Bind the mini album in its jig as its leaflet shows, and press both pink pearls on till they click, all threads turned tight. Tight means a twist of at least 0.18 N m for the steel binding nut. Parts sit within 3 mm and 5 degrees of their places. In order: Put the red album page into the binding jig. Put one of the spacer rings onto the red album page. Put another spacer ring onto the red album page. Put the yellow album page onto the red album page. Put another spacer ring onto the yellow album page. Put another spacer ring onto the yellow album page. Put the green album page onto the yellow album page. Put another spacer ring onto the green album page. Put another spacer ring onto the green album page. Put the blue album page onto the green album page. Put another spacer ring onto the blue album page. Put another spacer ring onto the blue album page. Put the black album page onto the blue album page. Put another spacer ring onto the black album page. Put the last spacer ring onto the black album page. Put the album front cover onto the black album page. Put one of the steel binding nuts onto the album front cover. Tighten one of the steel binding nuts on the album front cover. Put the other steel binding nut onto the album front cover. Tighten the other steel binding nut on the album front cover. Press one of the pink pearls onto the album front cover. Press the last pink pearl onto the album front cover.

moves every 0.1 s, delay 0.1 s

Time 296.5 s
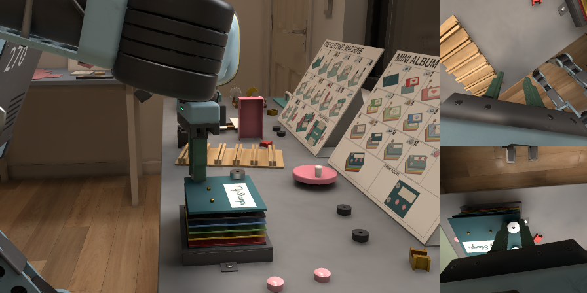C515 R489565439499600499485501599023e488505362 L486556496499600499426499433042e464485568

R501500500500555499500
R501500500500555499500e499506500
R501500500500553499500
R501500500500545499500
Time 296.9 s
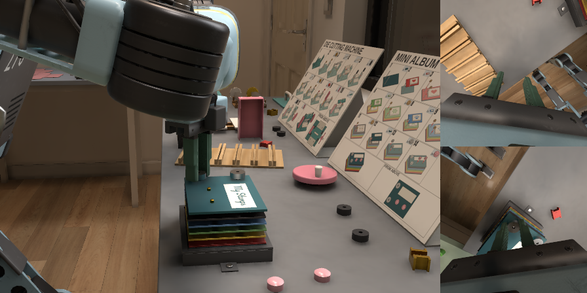C515 R489565439499600500563501578023e487509362 L486556496499600499426499433042e464485568

R501500499499534499500
R501500499499518499500
R500500499500506499500
hold
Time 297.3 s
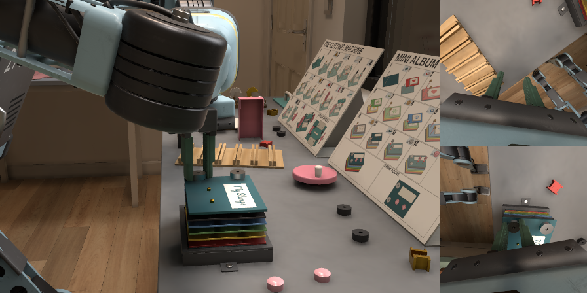C515 R489565439499600500593501537023e486512362 L486556496499600499426499433042e464485568

hold
R500500500500494500510
R500500500500486500500
R500500500500469499500
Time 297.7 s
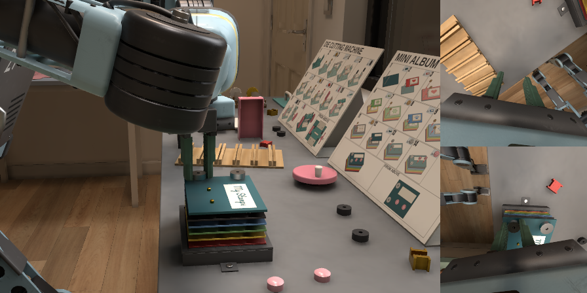C515 R489565439499600500592501539032e486512362 L486556496499600499426499433042e464485568

R500500500500453500500e503489500
R500500500500446500500
R500499501501445500500
R500500501501445500500
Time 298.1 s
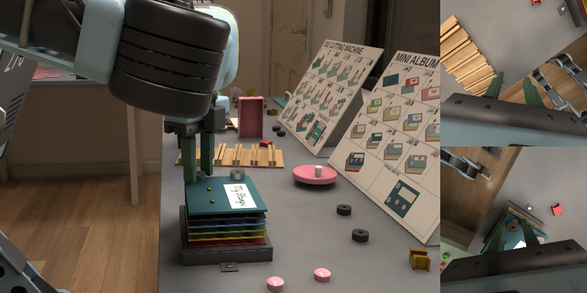C515 R490565439500600500552500585033e487508362 L486556496499600499426499433042e464485568

R501500500500445500500
R500500500500445500500e503489501
R500500500500445500500
R500500500500445500500
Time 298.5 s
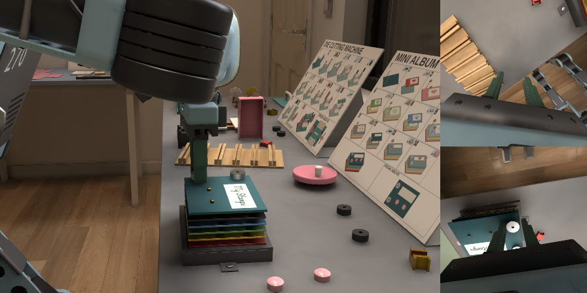C515 R490565439500600501472499596033e488505361 L486556496499600499426499433042e464485568

R500500500500445501500
R500500500500445501500
R500500500500445500500e502490501
R500499500500445500500
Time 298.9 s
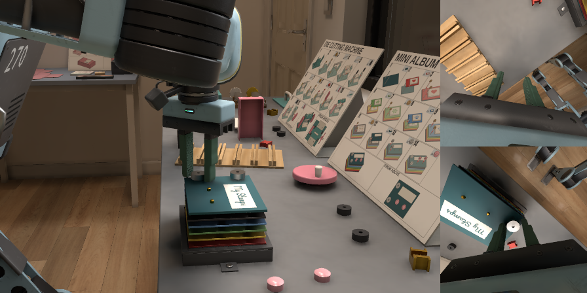C515 R490565439499600500410499544033e488502362 L486556496499600499426499433042e464485568

R500499500500445500500
R500500500501445501500
R500500500500445501500
R500500499500445500500
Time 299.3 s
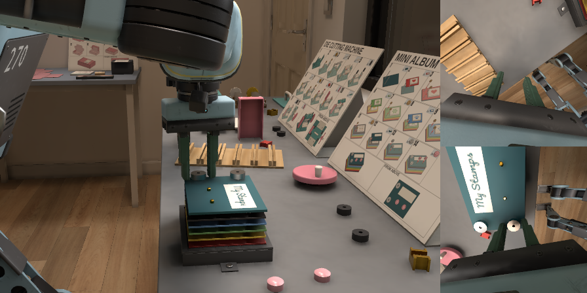C515 R489565439499600501407499463033e489499362 L486556496499600499426499433042e464485568

R500500500500445500500e502490502
R500500500500445500500
R500500500500445500500
R500500500500445501500
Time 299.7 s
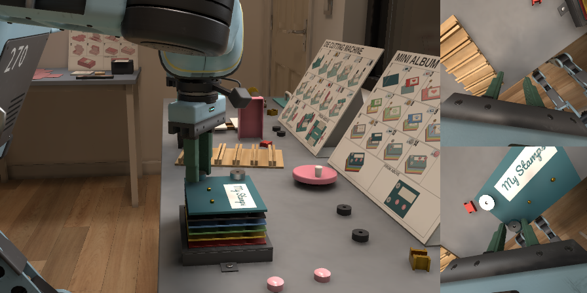C515 R489565439499600500465499406033e490495363 L486556496499600499426499433042e464485568

R500500500500445501500
R500500500500445500500
R500500500500447500500e501492502
R500500500500461500500
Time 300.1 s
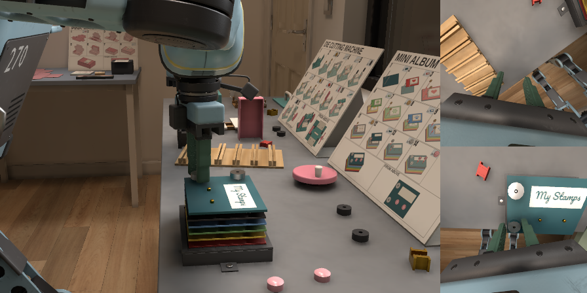C515 R489565439499600500546500411033e490494363 L486556496499600499426499433042e464485568

R500500500500476500500
R500500500500489500500
R500500500500497500500
R500500500
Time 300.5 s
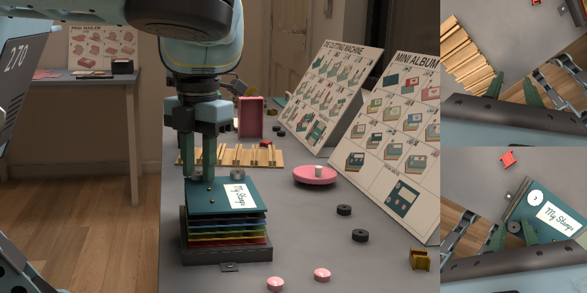C515 R489565439499600500578500437033e490492364 L486556496499600499426499433042e464485568

hold
R500500500500501500467
R500500500500506500500
R500500500500514500500
